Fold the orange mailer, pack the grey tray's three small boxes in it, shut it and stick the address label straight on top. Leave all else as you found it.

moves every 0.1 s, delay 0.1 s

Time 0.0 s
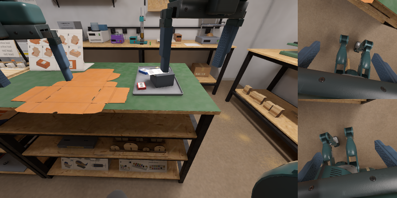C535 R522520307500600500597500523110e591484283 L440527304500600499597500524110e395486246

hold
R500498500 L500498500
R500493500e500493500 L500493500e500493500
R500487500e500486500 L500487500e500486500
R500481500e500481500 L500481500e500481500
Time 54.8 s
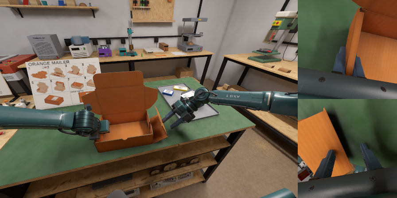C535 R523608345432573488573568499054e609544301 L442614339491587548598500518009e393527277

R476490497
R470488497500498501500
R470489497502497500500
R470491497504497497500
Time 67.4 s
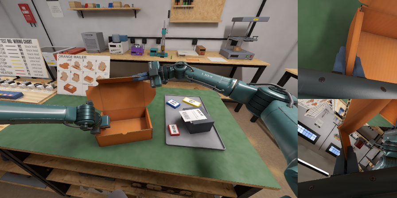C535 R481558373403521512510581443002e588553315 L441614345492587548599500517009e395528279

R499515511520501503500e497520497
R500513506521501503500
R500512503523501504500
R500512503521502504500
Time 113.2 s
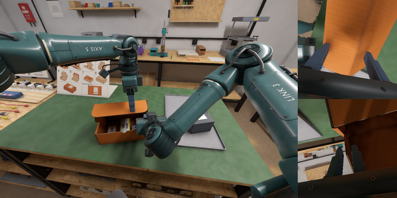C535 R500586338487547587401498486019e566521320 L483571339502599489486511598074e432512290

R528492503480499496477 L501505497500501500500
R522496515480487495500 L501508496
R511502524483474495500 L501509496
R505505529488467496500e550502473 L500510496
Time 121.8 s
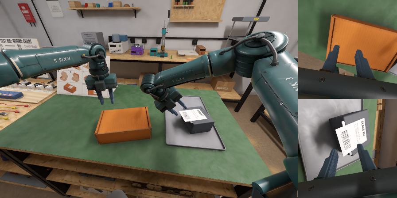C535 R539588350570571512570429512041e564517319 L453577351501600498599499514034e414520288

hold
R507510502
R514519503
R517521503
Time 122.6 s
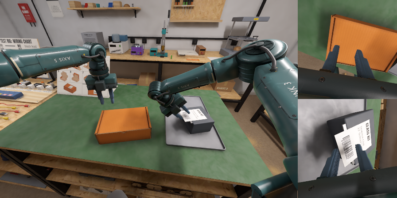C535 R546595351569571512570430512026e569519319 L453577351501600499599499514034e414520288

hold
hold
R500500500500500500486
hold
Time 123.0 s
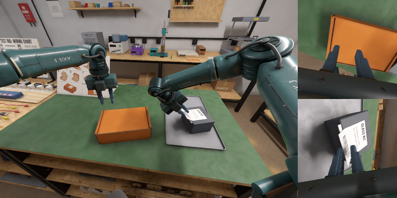C535 R546592351569571512570430512014e569519319 L453577351501600499599499514034e414520288

hold
hold
R500501500
hold
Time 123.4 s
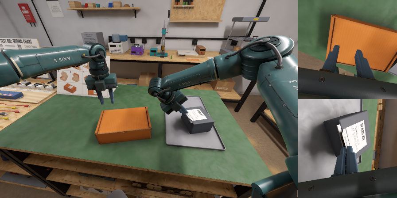C535 R546592351570571512570429511000e569519319 L453577351501600499599499514034e414520288

hold
R498482500
R495463500500499501500
R483454499500492502500
R471458499500483502500
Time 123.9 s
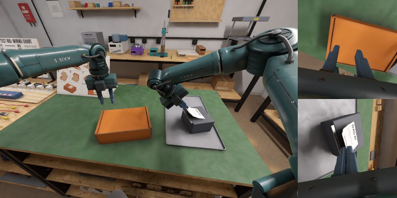C535 R543580351568572515570430515000e570512316 L453577351501600499599499514034e414520288

R461470501500476502500
R457483502501473501500
R455493501502471499500e479488497
R455497500503471498500
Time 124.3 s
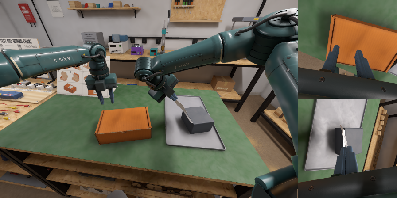C535 R525571352556572540560431540000e563506314 L453577351501600499599499514034e414520288

R456500498504472498500
R457502497505472498500
R459505496506472498500
R459507494508472498500
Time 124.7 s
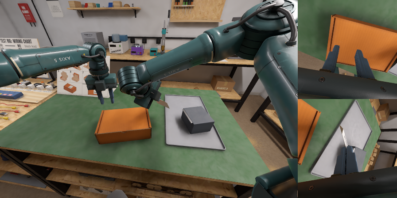C535 R506571351537567565537425556000e555504314 L453577351501600499599499514034e414520288

R460510492509473498500
R461512491510474498500
R462512491512475498500
R463512491514476497500
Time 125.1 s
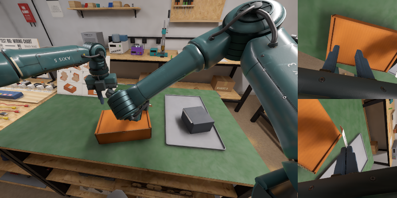C535 R489576347509554584512416553000e546505314 L453577351501600499599499514034e414520288

R464512490515478496500
R468511491515482496500
R480507494510489498500
hold
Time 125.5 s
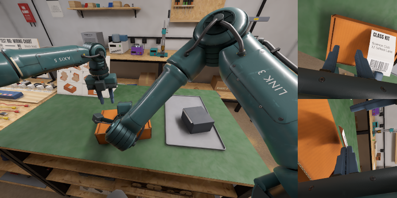C535 R476580344489537592495407536000e533508313 L453577351501600499599499514034e414520288

L500500500
hold
hold
hold
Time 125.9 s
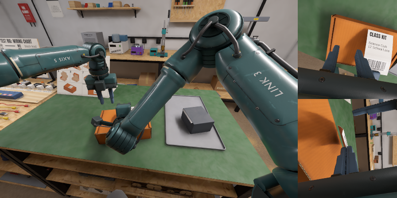C535 R476580344488536592495407536000e533508313 L453577351501600499599499514034e414520288

R500507496 L512503503
R500514491 L524506507
R501520489 L534510510
R502521490 L537513511501501500500
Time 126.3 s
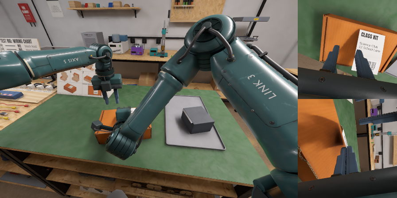C535 R476585341488536592496407536000e530511313 L461580354501600498599499514034e421522291

R501520491 L534518510
R501518492 L528524508
R501514495 L515526505500500500500
R500511497 L505525502
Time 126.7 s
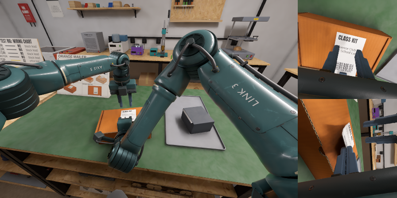C535 R477593337488536592496407536000e525517314 L473589357501600499599499513034e432529295

L500522500
L500520500e500507501
R500500500 L500517500e501505501
R500501500500500500511 L500513500
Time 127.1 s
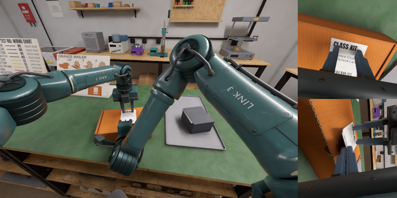C535 R477594337488536592496407536000e525518314 L473598357501600499599499513034e433532295

L500508500
hold
hold
R500500499
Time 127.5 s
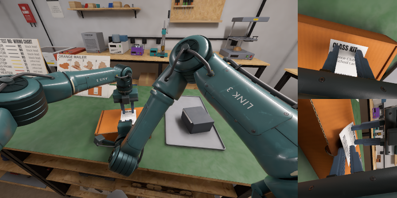C535 R476594337488536593496407536011e524518315 L473598358501600500599500513034e433532296

R502496490
R505491484499500501509e503496500
R519486497493503505500
R535482516487506510500 L500506499
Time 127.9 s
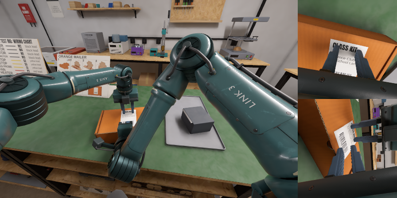C535 R480591333489540591499408540020e529516315 L473598358501600500599499513034e433532296

R545479526483508513500 L500499498
R548478528482510514500 L501493494
R550476527482511514500 L503493481
R550476526483512513540 L504498470
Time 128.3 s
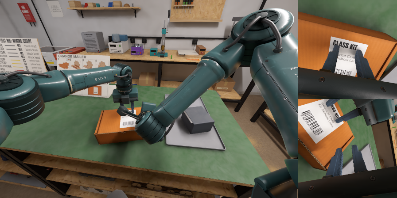C535 R501581344491560580523424560020e566506314 L474596353501600499599499513034e429530294

R550476524485511511540 L502508478
R549477522487509509540 L500512492
R544481515492506505540 L500510499
R536484509 L500506500
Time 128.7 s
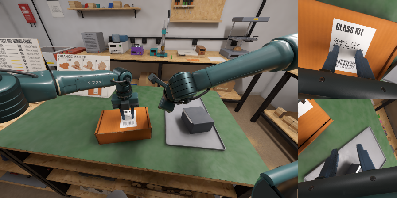C535 R521572353491572569541440569048e595507302 L474598348501600500599499514034e425529294

R521492504 L501499498
L501492494
L502492482
L504499470
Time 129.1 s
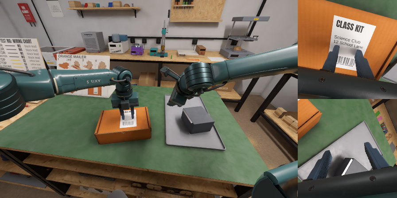C535 R527570353492573568541440569070e601508297 L475596344501600499599499513034e422527292

R500499500 L503508478
L501513493
L501510500
L500503500500500500536
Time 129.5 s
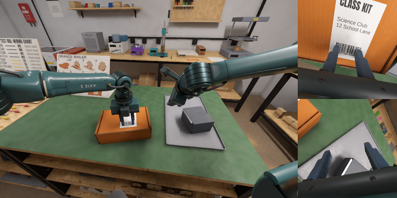C535 R527569354492572568541440568070e601508298 L476599339501600500599499514034e420527292

L496487500
L488469500e492482493
L472459500e480476486
L456460500
